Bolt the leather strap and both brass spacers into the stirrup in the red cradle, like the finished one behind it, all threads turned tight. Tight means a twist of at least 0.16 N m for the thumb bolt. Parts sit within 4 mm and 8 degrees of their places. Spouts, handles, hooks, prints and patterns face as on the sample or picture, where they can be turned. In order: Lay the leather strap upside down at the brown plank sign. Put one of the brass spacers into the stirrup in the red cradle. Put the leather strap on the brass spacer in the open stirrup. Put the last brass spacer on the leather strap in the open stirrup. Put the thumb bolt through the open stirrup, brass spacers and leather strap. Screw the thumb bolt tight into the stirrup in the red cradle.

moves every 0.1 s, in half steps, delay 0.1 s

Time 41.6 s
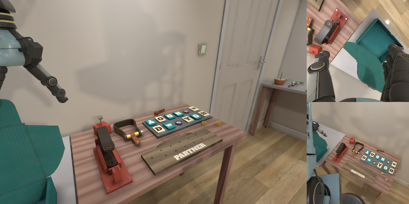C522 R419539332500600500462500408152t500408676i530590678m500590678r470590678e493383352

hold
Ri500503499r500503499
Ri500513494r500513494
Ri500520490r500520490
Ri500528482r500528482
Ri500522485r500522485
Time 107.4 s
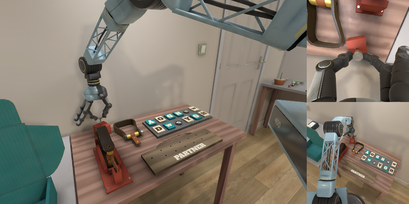C522 R421595431500600500418500443024t500475675i530611668m500523677r470609669e498465368

R500430497i500497502
R502424494i500493504
R509424477500506500500r500496502
R522426449500516500500i500496502r500494504
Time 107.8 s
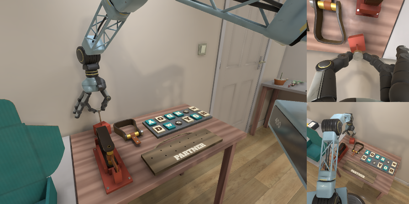C522 R421581430500600500418500443024t500475675i530606671m500523677r470608670e502455365

R532428424500524500500i500496502r500493504
R534428414498528499500i500496502
R537432413498528499500
R538434409498526499500i500496502r500498501
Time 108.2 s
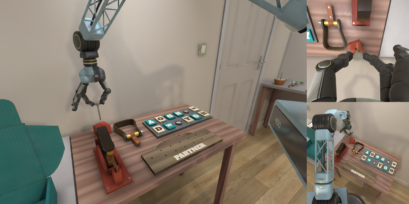C522 R427567416499600500410500457024t500475675i530600674m500523677r470601674e508437352

R543442405498524499500e534422421
R545452402500522497500e536430422
R547470399500520497500t500508498i500498501r500498501e537438428
R550488398498518499500
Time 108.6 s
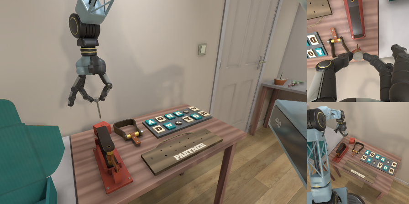C522 R436556397499600500404500472024t500475675i530598675m500523677r470600675e516422337

R555506399498516499500
R553524401498516499500
R549534407500518497500
R544538418498518499500
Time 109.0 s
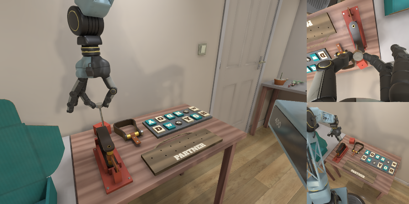C522 R446558376499600500401499484024t500475676i530597676m500523677r470598675e522414327

R534532438498516499500
R523524460498510499500
R512512479500506500500
R506506492
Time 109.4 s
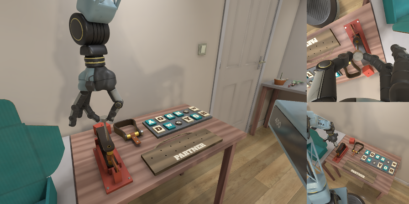C522 R453564365500600500400500494024t500475676i530597676m500523678r470598675e523413322

hold
R500500500498500499500
R499500502
hold
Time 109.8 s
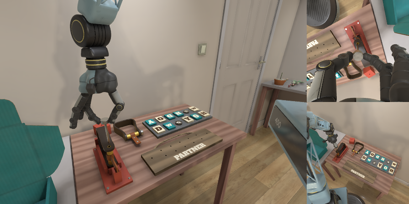C522 R453564365500600500400500495024t500475676i530597676m500523678r470598675e523413322

hold
hold
R502506501499500502500
R503514502497500505500
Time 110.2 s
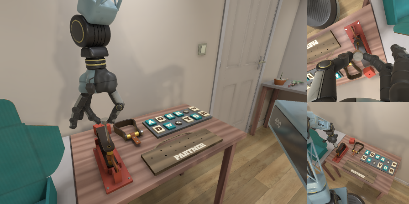C522 R453565365500600499400500494024t500475676i530597676m500523678r470598675e523413323

R504520505
R502520504
R500520500499500502500
R498522499
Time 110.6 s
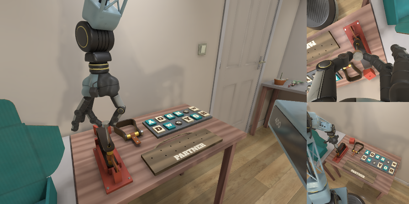C522 R453569365498600498400498494024t500475676i530597676m500523678r470598675e522414326

R499522502
R500524500
R500526500
R500526500
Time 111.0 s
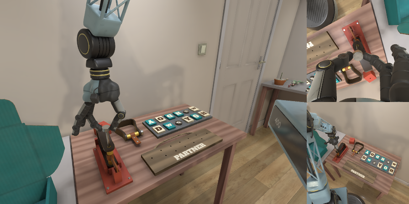C522 R453574365497600498400497495024t500475676i530597676m500523678r470598675e519416327

R500526500
R501526498
R502528501
R502530501502500501500
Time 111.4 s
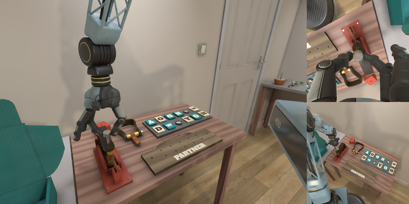C522 R453579365497600498400497495024t500475676i530597676m500523678r470598675e516419329

R500530500
R501532498
R500530500e480518503
R502528501
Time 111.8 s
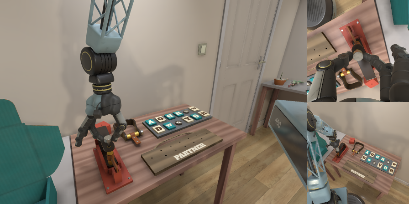C522 R453586365497600498400497495024t500475676i530597676m500523678r470598675e513422330

R500522500
R500514500
R500506500
hold
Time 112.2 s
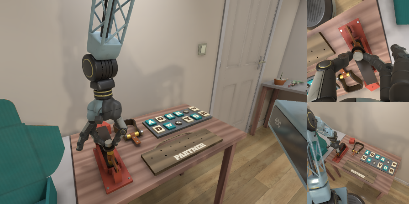C522 R453589365497600498400497495024t500475676i530597676m500523678r470598675e511424331

hold
R500500500501500498500t500504499m500494498
R500500500501498498500t500499500m500499500
R498498499502498497500m500501500
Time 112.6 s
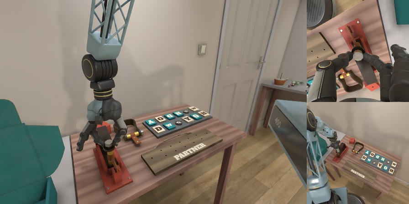C522 R453589365498600499400498494025t500475676i530597676m500523678r470598675e510424330

R498496499502498497500t500499500
R498494499502498497500t500499500m500501500
R500492500t500499500m500501500
R500494500501498498500t500495500i500502499m500505500r500502499
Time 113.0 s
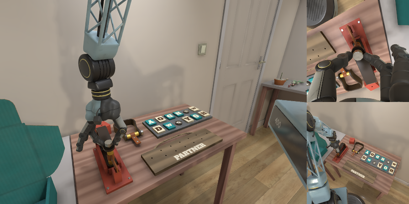C522 R453588365500600500400500493029t500473676i530597676m500525678r470598675e510424328

Rt500494500i500515492r500514492
Rt500495500i500517490r500516490
Ri500515490r500514491
Ri500507495r500511492
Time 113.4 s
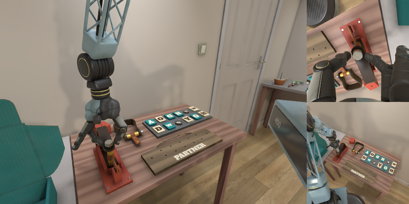C522 R453588365500600500400500492038t500468676i530610669m500529678r470613667e510424327

Rt500509500i500506495m500492501r500511491
Rr500509492
Ri500506495m500491501
Rt500505500m500490499r500506495
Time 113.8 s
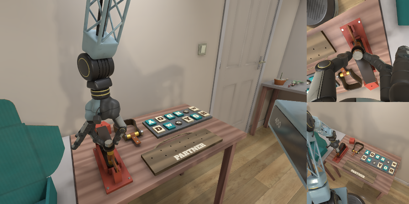C522 R453588365500600500400500492026t500474676i530612668m500524679r470620661e510424327

Rt500507499i500506495m500489499
Rt500509498i500506495m500488498
Rt500512497i500506495r500505495
Rt500514496i500506495
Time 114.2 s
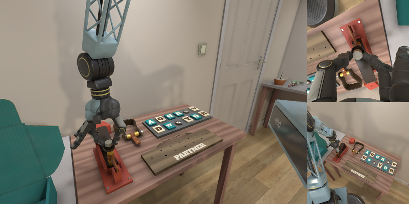C522 R453588365500600500400500492024t500475677i530614666m500522681r470624658e510424327

Rt500515494i500506495
Rt500516494i500506495r500504496
hold
hold
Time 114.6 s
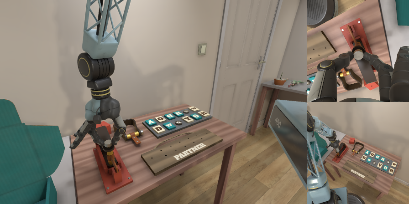C522 R453588365500600500400500492023t500478676i530616664m500524681r470625657e510424327

R499502502500524500500
R499502502498550499500
R499502502498582499500
R500502503500602500500
R500502503501614498500
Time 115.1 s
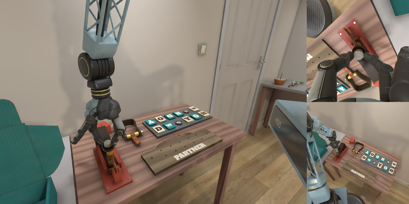C522 R453588365500600499405500531023t500478676i530617664m500524681r470625656e507425322

R499502502501616498500e471520438
R498502503498614499500
R498502503500612500500t500499500i500506495
R498502506500612500500t500499499e473528441
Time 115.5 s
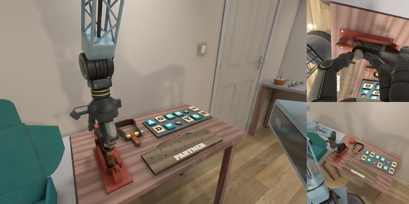C522 R454588364500600500455500589023t500477676i530617664m500524681r470625656e503428311

R498502503500612500500
R497502500500610500500t500506497i500506495
R499502502500606500500t500511496i500505495
R499502502498604499500t500515495
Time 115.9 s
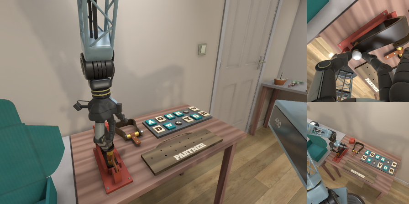C522 R453588365500600500529500596024t500472676i530623658m500520680r470625656e498434300

R499502502500602500500e477534449
R498502503500602500500
R498500503500602500500t500506500
R497500505500602500500t500508500
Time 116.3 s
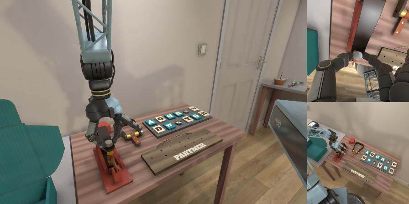C522 R454588364500600500584500554024t500475676i530626655m500522681r470625656e494440290

R498500506500600500500t500510499e481536457
R498502503502598501500t500513498
R499502504502596501500t500514496
R499502504500596500500t500514495
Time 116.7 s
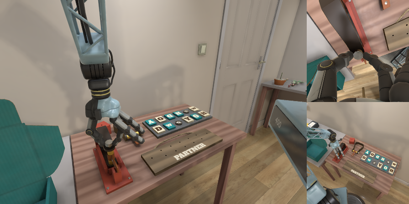C522 R453588364500600500599500489024t500477677i530626655m500524681r470625656e491446282

R499504504500586500500e485536470
R499504502500552500500
hold
hold
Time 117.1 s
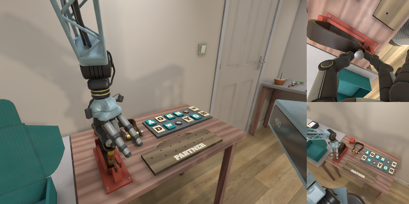C522 R453588365500600500583500444023t500479677i530626655m500525681r470625656e489451278

hold
R500502500t500499500m500487497r500502498
Rm500494499r500501499
Rt500501500m500501500r500501500
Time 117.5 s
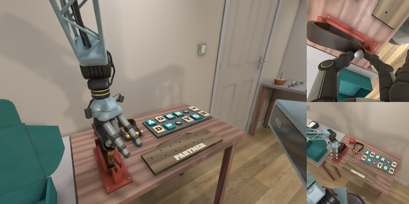C522 R453588365500600500583500444024t500477677i530626655m500525681r470625656e489451278

Rt500501500
R499502502500498500500m500502500
Rt500500499m500501500
Rt500498500m500502500r500499501
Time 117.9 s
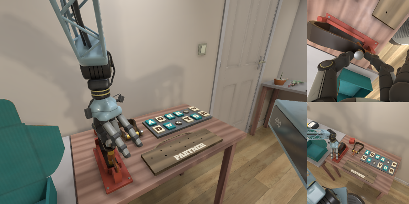C522 R453588365500600500584500445027t500477677i530626655m500527682r470625656e489451279

Rt500495499m500505499r500499501
Rt500491499i500499501m500505497r500500501
Rt500490499
Rt500494500m500501498
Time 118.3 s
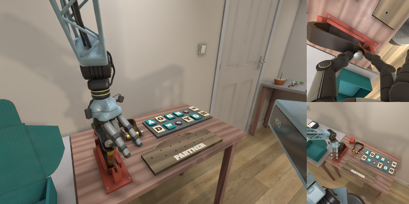C522 R453588365500600500584500445036t500471676i530626655m500531680r470626656e489451279

R500500500500498500500t500498500i500499501m500499499
R501500498500480500500
R501500498500456500500
R502498501500430500500e511474523
